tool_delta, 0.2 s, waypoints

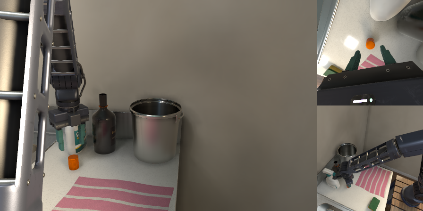R -270 404 755, 0 100 0, 73 0 68, 58. Camera 497, 1 33 94, 100 -3 0

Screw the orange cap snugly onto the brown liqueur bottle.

R500500511
